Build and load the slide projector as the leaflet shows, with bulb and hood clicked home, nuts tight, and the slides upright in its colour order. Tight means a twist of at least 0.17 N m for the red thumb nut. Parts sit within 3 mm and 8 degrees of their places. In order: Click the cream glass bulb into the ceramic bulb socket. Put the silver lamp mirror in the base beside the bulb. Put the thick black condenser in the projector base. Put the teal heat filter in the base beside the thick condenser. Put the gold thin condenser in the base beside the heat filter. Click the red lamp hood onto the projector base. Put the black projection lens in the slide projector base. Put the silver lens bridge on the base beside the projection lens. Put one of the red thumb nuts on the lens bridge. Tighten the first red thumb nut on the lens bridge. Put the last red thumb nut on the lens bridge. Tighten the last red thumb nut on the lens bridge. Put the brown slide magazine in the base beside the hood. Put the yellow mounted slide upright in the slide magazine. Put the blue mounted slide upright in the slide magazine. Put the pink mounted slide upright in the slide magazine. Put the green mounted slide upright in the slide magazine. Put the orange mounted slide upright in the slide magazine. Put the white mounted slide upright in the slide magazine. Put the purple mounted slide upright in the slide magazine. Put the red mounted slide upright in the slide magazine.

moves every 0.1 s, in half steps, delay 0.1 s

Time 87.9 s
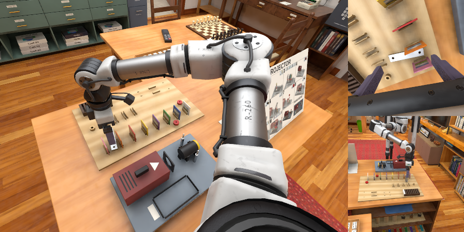C548 R451627341499600500540500408104e539545329

hold
R500502500
R500510500501502498500
R501522498
R501536498
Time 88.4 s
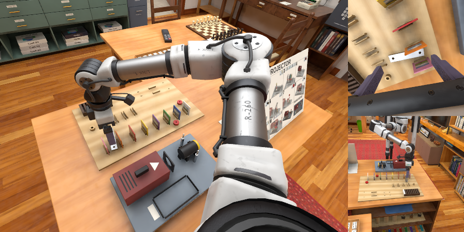C548 R451628341500600500540501408104e538545329

R500546500
R498546499
R500540500
R500528500
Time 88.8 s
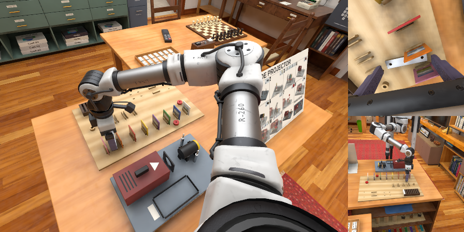C548 R451637341500600501539500408104e537550330

R500520500
hold
hold
R500500500500500500483
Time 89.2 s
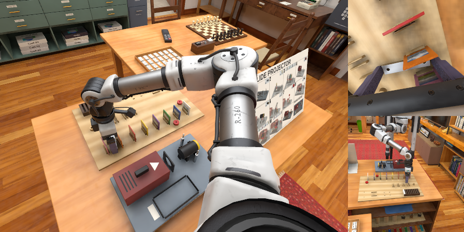C548 R451641341500600501539501408104e536552331

hold
hold
hold
hold
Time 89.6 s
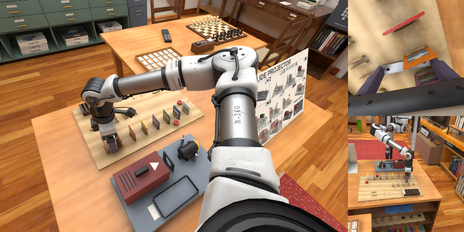C548 R451641341500600501539501408097e536552331

hold
R500486500
R500468500
R500448500
R503434499
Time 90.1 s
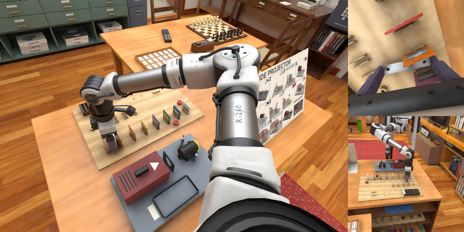C548 R451638341500600501539501408097e537550330

R515422497500496500500
R534416497500492500500
R563432491498492499500
R587454486498492499500
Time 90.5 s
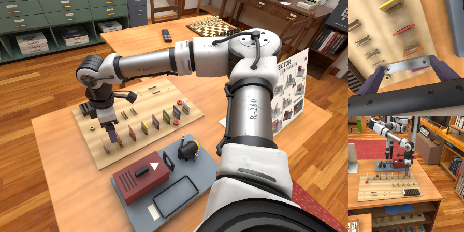C548 R455622341500600501542501409097e542541328

R600472484500492500500
R603482482500492500500
R605488483498492499500
R605488483498492499500
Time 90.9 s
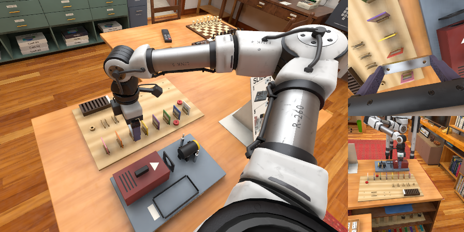C548 R476614337500600501548501412097e562535317

R605488483500492500500
R603488482500492500500
R602488483498492499500
R597490485498494499500
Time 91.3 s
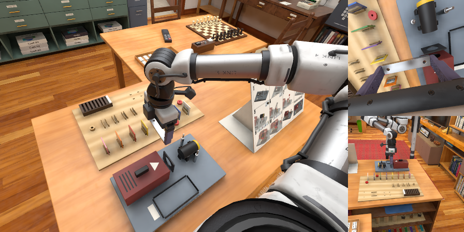C548 R499612333499600501553501415097e582533301

R587496486500494500500
R575506486500494500500
R556520491500496500500
R535530495500496500500
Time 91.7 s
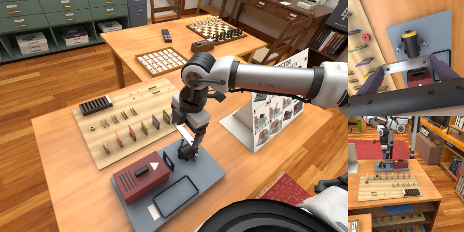C548 R518611330499600501557501418097e594533283

R515530497
R504524500
R500512500
hold
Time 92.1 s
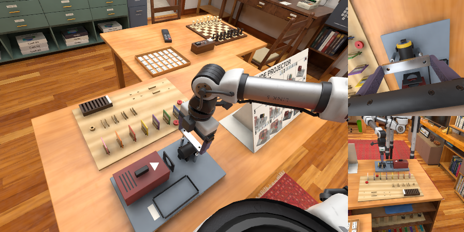C548 R523617330499600501559501419097e597536280

hold
R500502500
R499506497498502499500
R499510497
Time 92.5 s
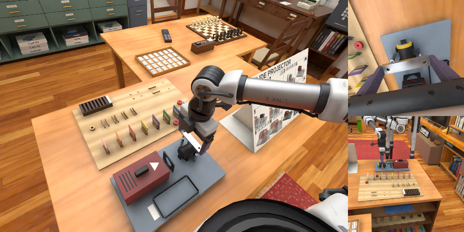C548 R523618330499600501558501419097e597536280

R500510500
R500510500
R500510500
R500510500
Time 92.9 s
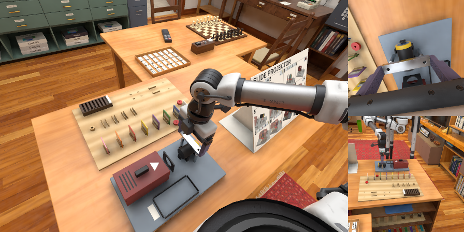C548 R523620329500600500558500418097e596537281

R500510500
R500510500
R500510500
R500510500
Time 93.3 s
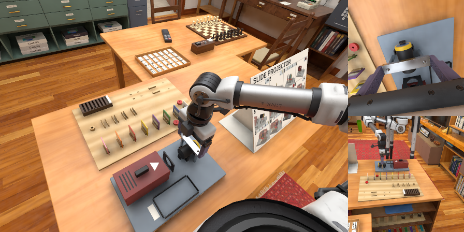C548 R523622329500600500558500418097e596538282

R500510500
R500510500
R500510500
R500508500
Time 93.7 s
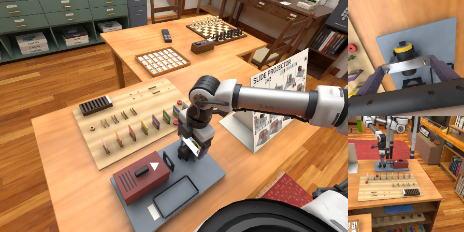C548 R523625329500600500558500418097e596539283

hold
R500502500500500500514
R500502500500500500510
hold
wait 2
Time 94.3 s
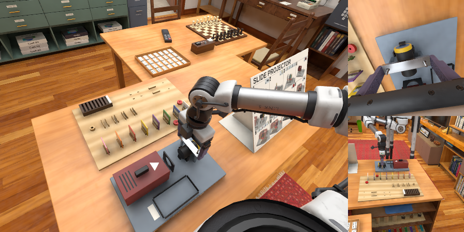C548 R523625329500600500558500418101e596540283

hold
hold
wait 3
R500488500
R499472502500498500460
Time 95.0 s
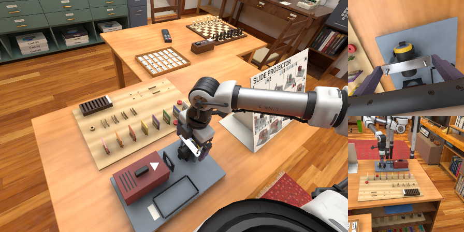C548 R523625329500600500558500418107e596540283

R497458505500494500460
R496450514500492500460
R491454539500490500500
R482468563500486500460
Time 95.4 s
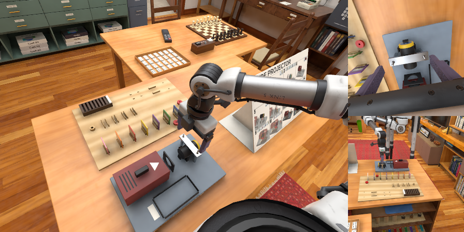C548 R522616332500600500562500421092e596536282

R475492583500486500460
R472514588500486500466
R473524586501486498500
R476526581501486498500
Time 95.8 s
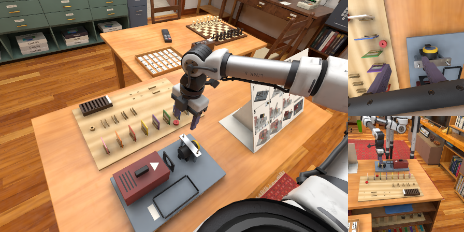C548 R517615349500600500570500428063e589537294

R481530568500488500500
R485536554502490501500
R490538536503492499500
R492536521503492499500
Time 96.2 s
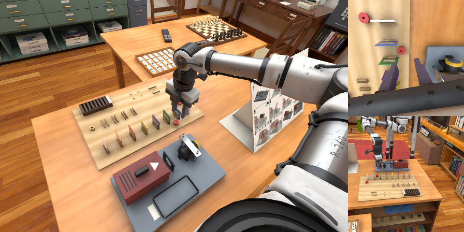C548 R513622363500600500576500434036e581543305

R497530510
R499522502
R500512500
hold
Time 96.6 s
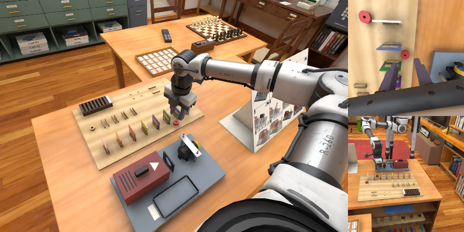C548 R512628365500600501577500437036e579547307

hold
hold
R500500500500506500500
R502502501500510500500
R502502501499516502500
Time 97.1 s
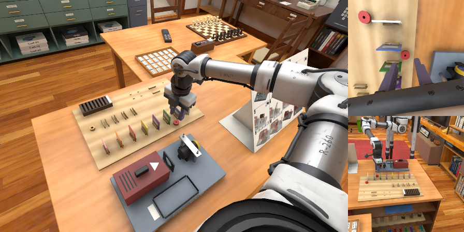C548 R512628365500600501576500435036e579547308

R501504503499522502500
R501506503500528500500
R501510503498530499500
R501520503500524500500
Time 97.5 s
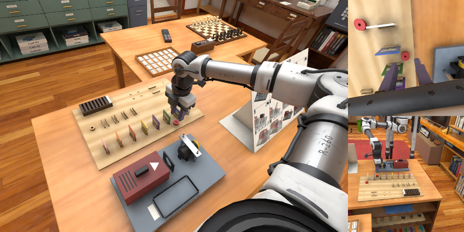C548 R512629365500600500565501424036e579547308

R501532503500516500500
R500542500500510500500
R498544499
R500536500
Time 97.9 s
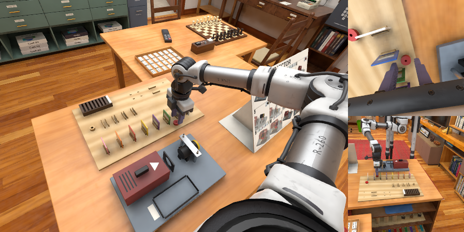C548 R512635366500600500554500416036e578551309

R500522500
R500510500
R500504500
hold
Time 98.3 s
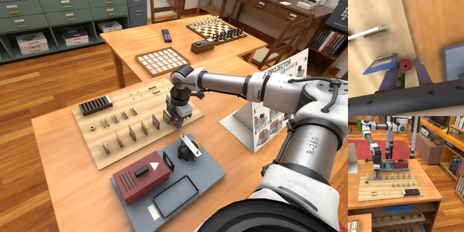C548 R512641366500600500554500416036e578554309

R500500500500500500482
hold
hold
hold
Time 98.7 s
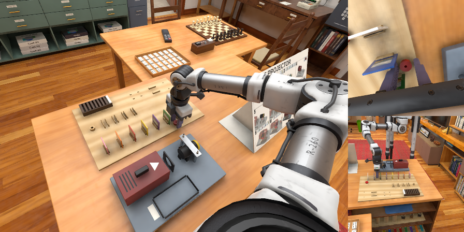C548 R512641366500600500554500416026e578554310

hold
hold
R500500500500500500493
R500500500500500500504
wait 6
R500486500500498500500e505500496
R500468500500496500500
R502450497500492500500
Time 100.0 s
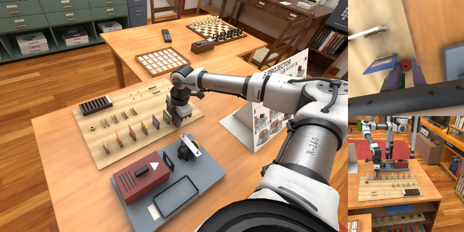C548 R512640366500600500554500416023e578554309

R503438490500486500500
R504426473498480499500
R507420456498478499500
R512432435500476500500
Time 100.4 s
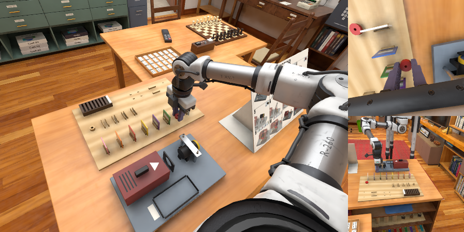C548 R513626363500600500562500422023e581546306

R514452420500476500500
R515470419500478500500
R513482426498482499500
R510494439498486499500
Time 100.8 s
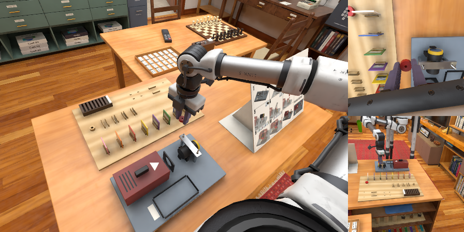C548 R516615347500600501575501434023e588538295

R506504455497488501500
R503514474
R501520491500498500500
hold
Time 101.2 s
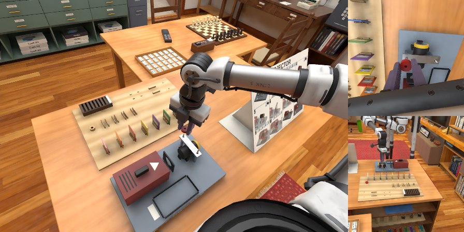C548 R517615337500600500580500440023e592537289

hold
hold
R502502501
R500504500499500502500
R498508499
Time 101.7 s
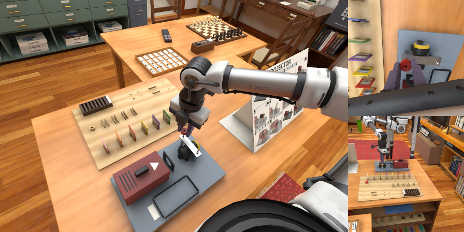C548 R517617337500600501580500441023e592538290

R498510499
R500510500
R500508500
R500508500
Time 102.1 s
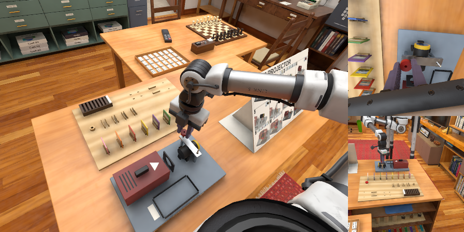C548 R517619337500600500580500441023e592539290

R500510500
R500510500
R500510500
R500508500
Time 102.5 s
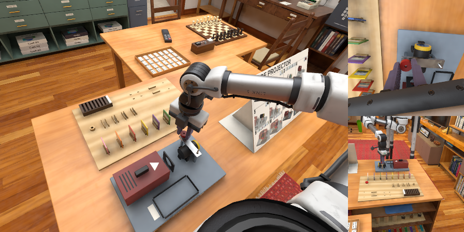C548 R517621337500600500580500441023e592540290

R500504500
R500500500
hold
hold
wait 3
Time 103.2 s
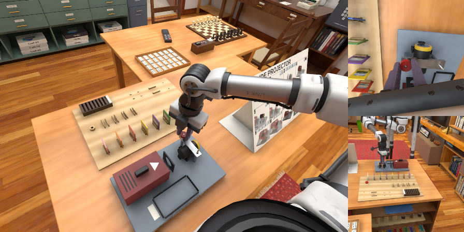C548 R517622337499600500580501441023e592541290

R500500500500544500490
R500500500500586500500
R501500498500602500500
R501500498498604499500
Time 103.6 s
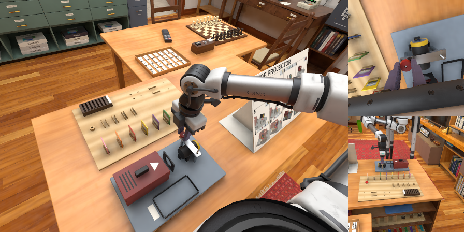C548 R517622337499600501550501413022e592540290

R501500498498604499500
R501500498498604499500
R501500498498604499500
R501500498498604499500
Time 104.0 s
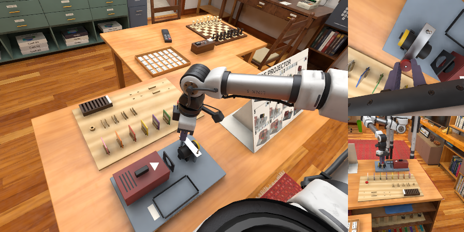C548 R517622337499600501474501403022e591538290

R501500498498604499500
R501500498498604499500
R501500498497604501500
R502500497497604501500
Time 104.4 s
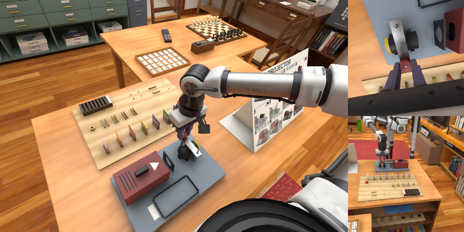C548 R517622337500600501414500449022e590535291

R502500497497606501500
R500500496497606501500e498492499
R499500497497604501500
R499500497497604501500
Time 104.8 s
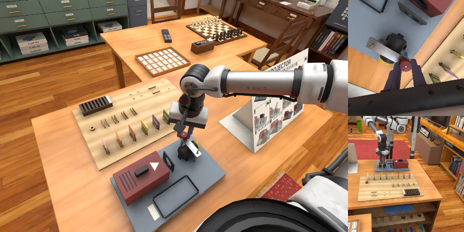C548 R517622337500600501403499526022e589532291

R499500497497604501500e505508499
R499500497497604501500e514526496
R499500497497604501500
R499500497497604501500
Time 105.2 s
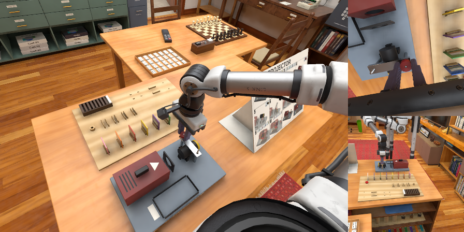C548 R517622337500600501449499586022e590533291

R499500497497604501500
R499500497499598502514
R499500497499562502510
R499500497497524501500
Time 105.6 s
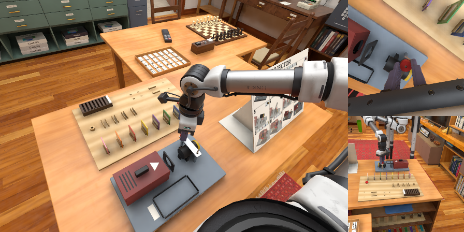C548 R517622337500600501519499598025e589530291

R500498500
R499500502500500500500
hold
R500500500
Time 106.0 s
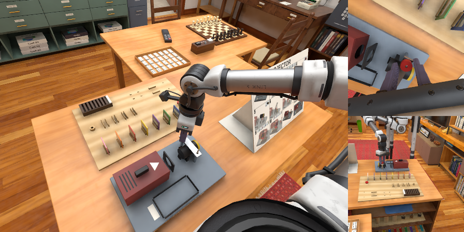C548 R517622337499600500524500597032e588530291

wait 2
R500500500500454500500
R500500500500408500500
R500500500502390501500e508520498
R500500500502390501500
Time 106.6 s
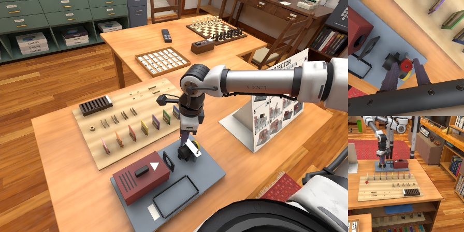C548 R517622337499600500491500600032e589531291

R500500500500390500500
R500500500500388500500
R500500500502388501500
R500500500502390501500
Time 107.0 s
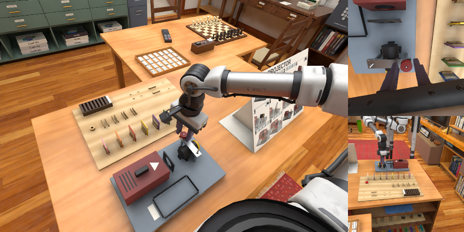C548 R517622337499600500420500560032e590535291

R500500500502390501500e505518499
R500500500500388500500
R500500500500388500500
R499500502502390501500
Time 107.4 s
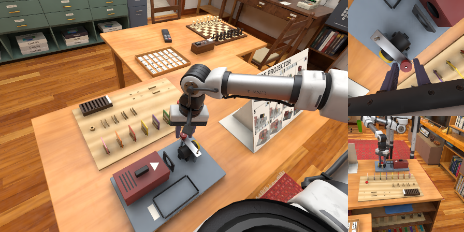C548 R517622337499600500402499481032e592538290

R500500500502390501500
R500500500502390501500
R500500500500390500500
R500500500500388500500
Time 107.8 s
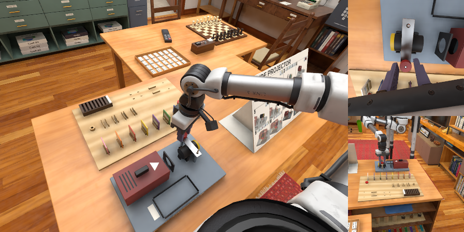C548 R517622337499600500448500415032e592540290

R500500500502388501500
R500500500502390501500e503516499
R500500500500390500500
R500500500500390500500
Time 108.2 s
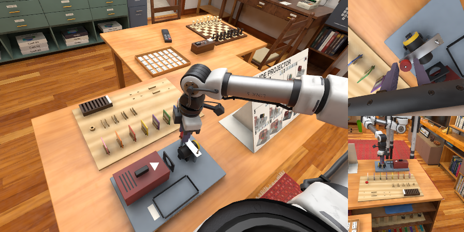C548 R517622337499600501528501404032e593542290

R500500500502390501500
R500500500502388501500
R500500500500388500500
R500500500500390500500
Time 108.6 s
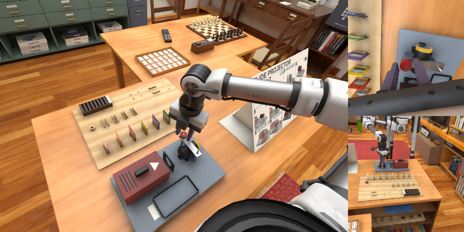C548 R517622337499600500590501457032e593544290

R500500500502390501500
R500500500503390499500
R500500500501390498500
R500500500500396500500
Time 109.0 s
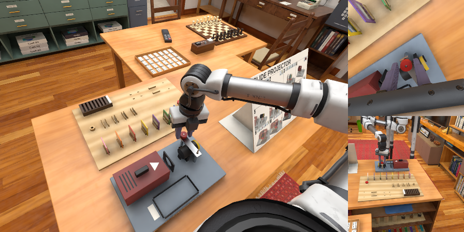C548 R517622337499600501593501537032e593545290

R500500500500434500500
hold
hold
R500500500500500500480
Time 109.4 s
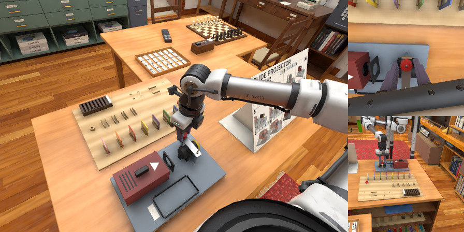C548 R517622337500600500563500577032e593545290

hold
hold
hold
R498500499500508500500e503508499
